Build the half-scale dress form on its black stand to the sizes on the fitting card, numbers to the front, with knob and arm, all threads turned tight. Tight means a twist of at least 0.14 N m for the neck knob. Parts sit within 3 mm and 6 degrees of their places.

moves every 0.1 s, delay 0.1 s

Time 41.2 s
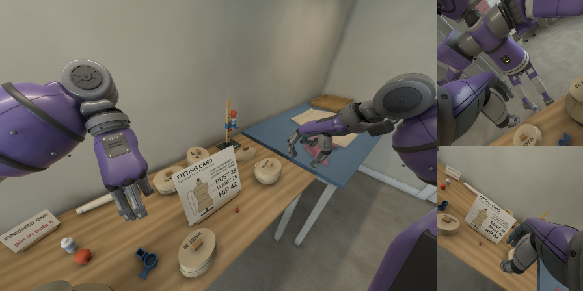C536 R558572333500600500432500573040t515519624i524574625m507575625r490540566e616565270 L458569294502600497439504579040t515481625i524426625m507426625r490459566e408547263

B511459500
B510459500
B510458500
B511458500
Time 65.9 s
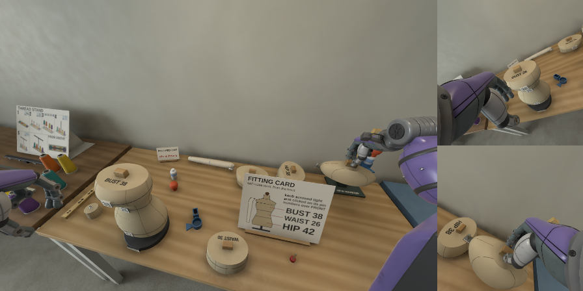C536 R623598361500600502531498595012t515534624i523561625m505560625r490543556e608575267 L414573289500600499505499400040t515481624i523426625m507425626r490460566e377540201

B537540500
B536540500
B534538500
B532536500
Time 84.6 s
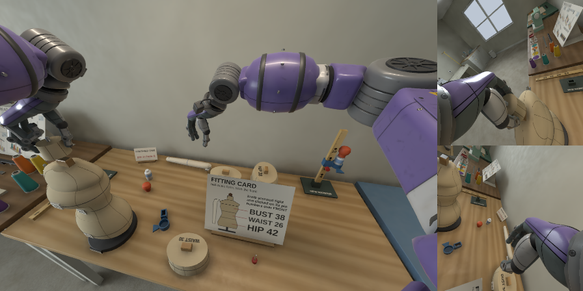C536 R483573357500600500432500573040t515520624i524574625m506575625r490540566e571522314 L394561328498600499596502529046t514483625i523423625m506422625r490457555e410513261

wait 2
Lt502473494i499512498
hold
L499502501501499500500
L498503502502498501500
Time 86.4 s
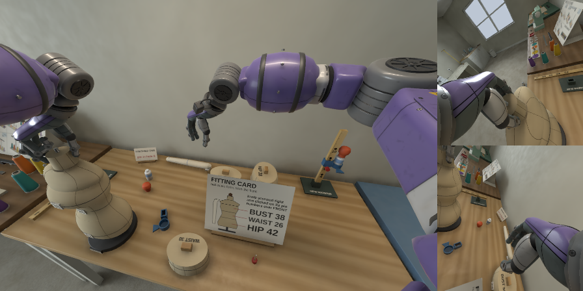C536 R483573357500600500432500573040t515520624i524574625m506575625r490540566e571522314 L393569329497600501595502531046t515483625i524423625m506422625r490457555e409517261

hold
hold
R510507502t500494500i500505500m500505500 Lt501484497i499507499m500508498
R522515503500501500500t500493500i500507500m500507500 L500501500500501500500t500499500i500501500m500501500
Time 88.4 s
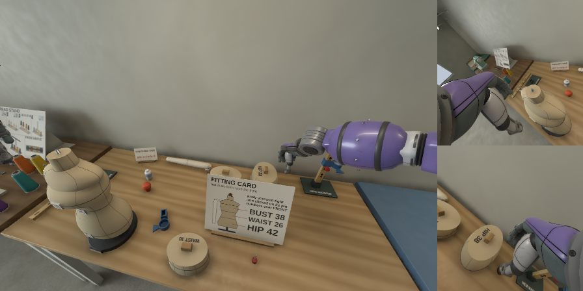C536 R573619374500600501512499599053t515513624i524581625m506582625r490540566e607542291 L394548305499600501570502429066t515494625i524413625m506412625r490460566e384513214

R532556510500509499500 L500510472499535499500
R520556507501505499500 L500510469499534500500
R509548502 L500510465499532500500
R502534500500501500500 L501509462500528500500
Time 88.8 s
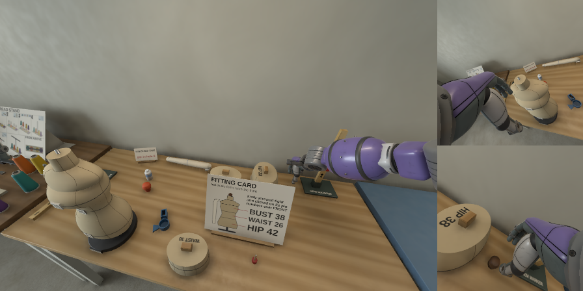C536 R586641378500600501523499597053t515513624i524581625m506582625r490540566e599549298 L394552293500600501528501404066t515494625i524413625m506412625r490460566e381523197

R499517500 L500506466500519500500
L500502475499509500500
L500500487
hold
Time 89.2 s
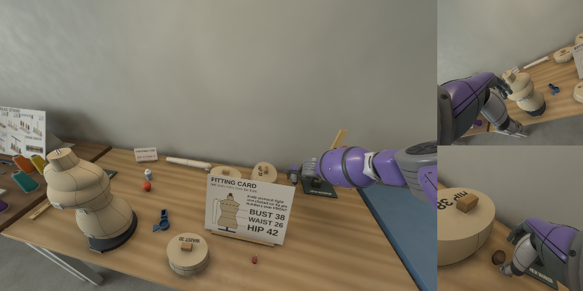C536 R586647378500600501524499597053t515513624i524581625m506582625r490540566e597551299 L395554281500600501506501400066t515494625i524413625m506412625r490460566e382529187

hold
hold
hold
hold
R500507500501500500500t500504500i500495500m500495500
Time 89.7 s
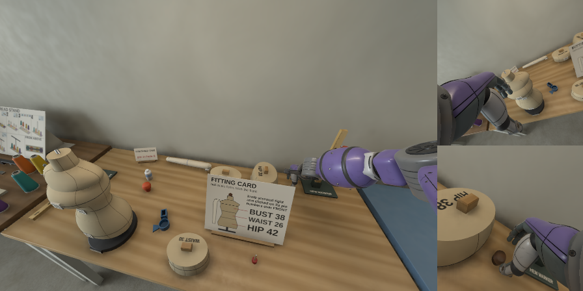C536 R585647378500600501524499597053t515513624i524581625m506582625r490540566e597551299 L394554281500600500506500400066t515494625i524413625m506412625r490460566e382529187

R500516501t500510499m500496499r500500499
R499524500t500502500i500498500m500498500r500500501
R499526501t500504500i500498500m500498500r500501500
R500522500t501515498i499492499m500491499r500501498
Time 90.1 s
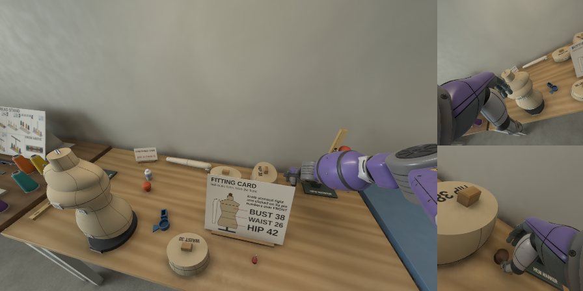C536 R585654378500600502524498597044t515518624i524577625m506578625r490540566e593557301 L394554281500600500506500400066t515494625i524413625m506412625r490460566e381529187

R500515500t500502500i500498500m500498500r500500499
Rt500495501i500502501r500499501
R500503500t499490502m500504501
Ri500502500r500500501
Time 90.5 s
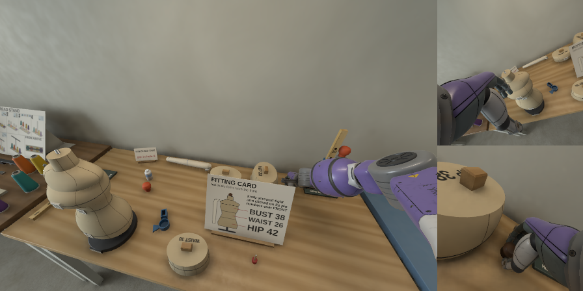C536 R585660378500600502524498597040t515520624i524575626m506575625r490540566e591560301 L394554281500600500506500400066t515494625i524413625m506412625r490460566e381529187

Rt500498500
hold
hold
Rt500507500i500495500m500494500
Rt500513500i500489500m500489500
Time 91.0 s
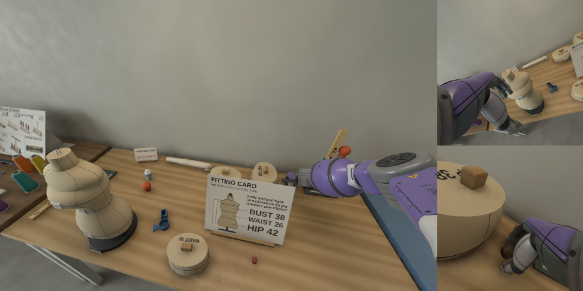C536 R585660378500600502524498597042t515518625i524575625m506575625r490540566e591560301 L394554281500600500506500400066t515494625i524413625m506412625r490460566e381529187

Rt500512500i500488500m500488500
Rt500502500i500499500m500498500
Rt501506498i500499499m500498498r500500499
Rt501512497i499497499m500496498r500500497
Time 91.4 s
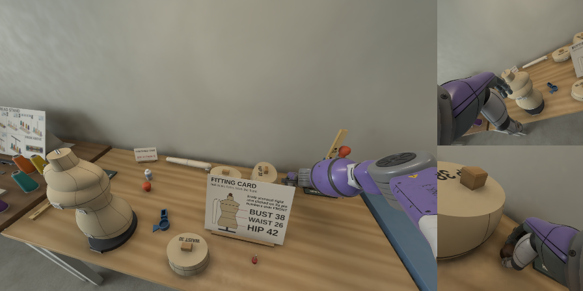C536 R585660378500600502524498597027t515526625i524569625m506568625r490540566e591560301 L394554281500600500506500400066t515494625i524413625m506412625r490460566e381529187

Rt501512497i499494499m500494498
Rt500511497i499493499m500493498r500500497
R500493500t500511497m500492498r500500497
R500483500r500500497
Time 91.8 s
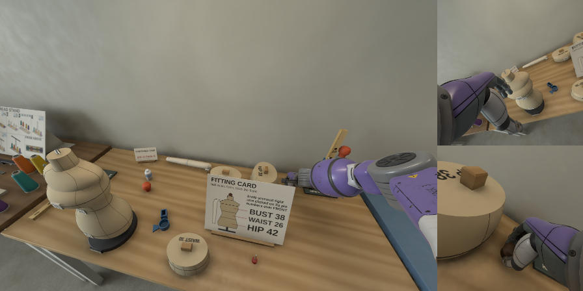C536 R585659378500600502524498597024t515528624i524567625m507567625r490540562e592559301 L394554281500600500506500400066t515494625i524413625m506412625r490460566e381529187

R499466500500499500500t501512497m499493498r500500497e516474495
R498449499500497500500
R495437497500493500500r500501497
R490436494500488500500
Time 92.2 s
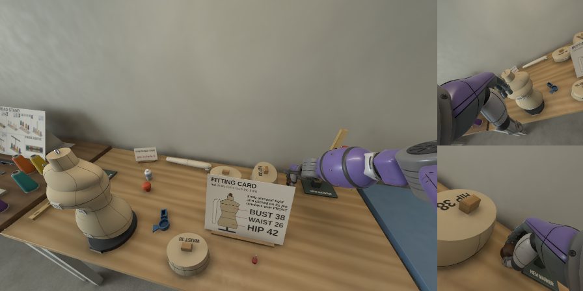C536 R584640378501600503519497598024t515528624i524567625m506566625r490540559e601547296 L394554281500600500506500400066t515494625i524413625m506412625r490460566e382529187

R483440491499484500500
R477446489499481500500r500501499
R471452486499479500500
R466456484499478500500
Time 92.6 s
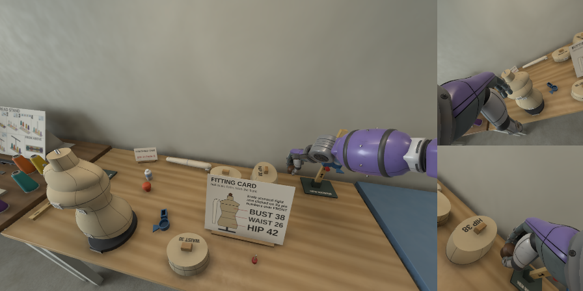C536 R576617373500600503494497600024t515528624i524567625m506566625r490542557e610540287 L394554281500600500506500400066t515494625i524413625m506412625r490460566e381529187

R462462481499477500500t500512497r500501499
R459467480500477500500
R456470479500477501500
R455472478499477501500
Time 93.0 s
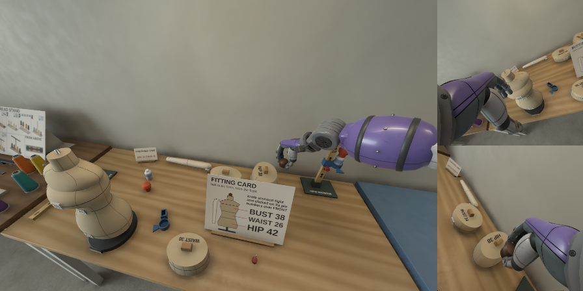C536 R559603365500600503463497593024t515528624i524567625m506566625r490543556e613539283 L394554281500600500506500400066t515494625i524413625m506412625r490460566e381529187

R453472477499478500500
R452471477499480500500
R452468477499483500500e494490512
R455466478499487500500
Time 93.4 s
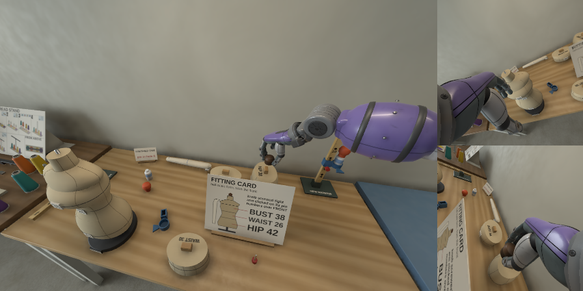C536 R540591355500600502438498578024t515527624i524567625m506566625r490543556e611536285 L394554281500600500506500400066t515494625i524413625m506412625r490460566e381529187

R462467482500492501500
R473475487500496501500
R486485493
R494493497499499500500
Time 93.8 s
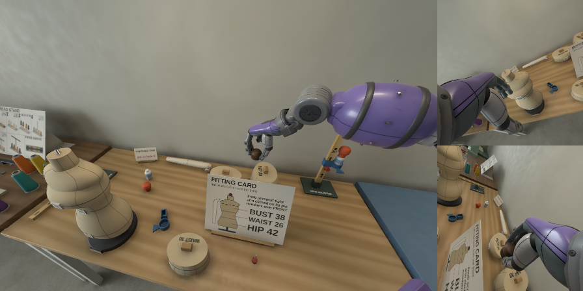C536 R529580349499600502432498573024t515528624i524567625m506566625r490543556e608533289 L394554281500600500506500400066t515494625i524413625m506412625r490460566e382529187

hold
hold
hold
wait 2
B501503500
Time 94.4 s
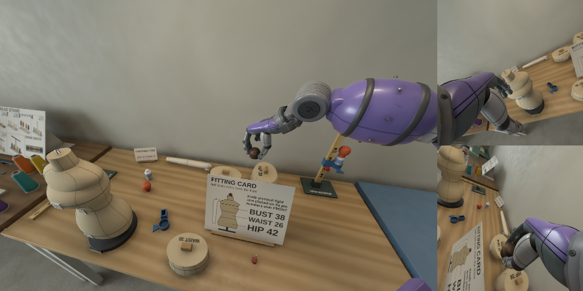C536 R528580349499600501432498573024t515528624i524567625m506566625r490543556e608533289 L394554281500600500506500400066t515494625i524413625m506412625r490460566e381529187

B503507500
B505511500
B508516500
L499501500 B510520499
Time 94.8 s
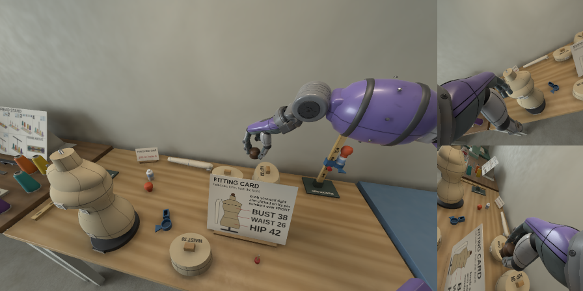C536 R528580349499600501432498573024t515528624i524567625m506566625r490543556e608533289 L394554281500600500506500400066t515494625i524413625m506412625r490460566e381529187

B512524499
B513528499
B514532500
B516535500
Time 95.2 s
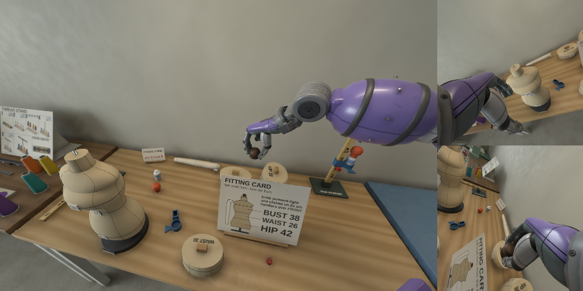C536 R528580349499600501432498573024t515528624i524567625m506566625r490543556e608533289 L394554280500600500506500400066t515494625i524413625m506412625r490460566e381529187

B517536499
B518538499
B518539499
B519540500
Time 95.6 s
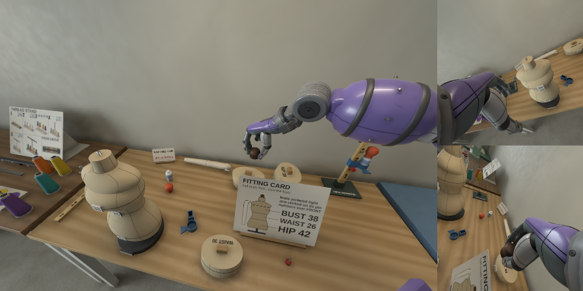C536 R528580349499600501432498573024t515528624i524567625m506566625r490543556e608533289 L394554280500600500506500400066t515494625i524413625m506412625r490460566e381529187

B519540499
B518539499
B517538499
B517537500
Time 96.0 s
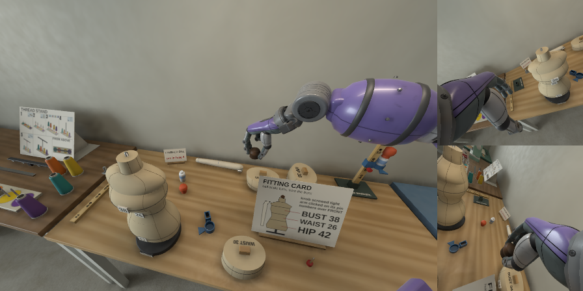C536 R528580349499600501432499573024t515528624i524567625m506566625r490543556e608533289 L395554280500600500506500400066t515494625i524413625m506412625r490460566e382529187

B516534499
B515531499
R501500501 B513528499
B511524500
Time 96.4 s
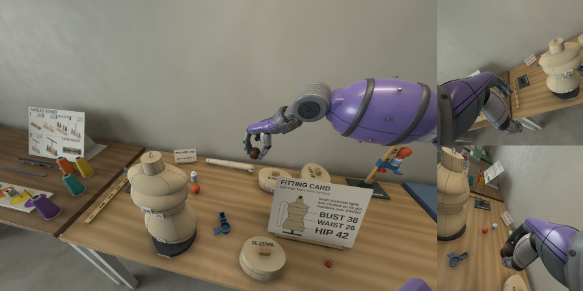C536 R528580349499600501432499573024t515528624i524567625m506566625r490543556e608533289 L395554280500600500506500400066t515494625i524413625m506412625r490460566e382529187

B510521500
B508517500
B506512500
B503507500
